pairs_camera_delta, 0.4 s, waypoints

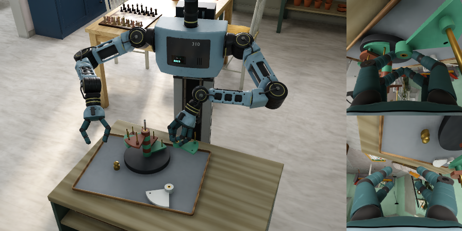R -303 95 1452, 12 98 -15, 99 -10 12, 48, tips 19 -32 131, 19 33 131, -19 32 131, -19 -32 131. L 7 104 1538, -47 87 16, 63 46 -63, 26, tips 19 20 130, 19 -22 131, -19 -5 125, -19 5 125. Base. Camera 1889, -1 -81 -59

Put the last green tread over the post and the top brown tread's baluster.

R: position x=+0 y=+0 z=+0 grip=-1 index index_x=+0 index_y=+0 index_z=+0 middle middle_x=+0 middle_y=+0 middle_z=+0 ring ring_x=+0 ring_y=+0 ring_z=+0 | L: position x=-7 y=-122 z=-85 rotation rx=+0.1 ry=+21.1 rz=+15.8 grip=-15 thumb thumb_x=+0 thumb_y=-32 thumb_z=-16 index index_x=+0 index_y=+47 index_z=-32 middle middle_x=+0 middle_y=+27 middle_z=-20 ring ring_x=+0 ring_y=-27 ring_z=-20
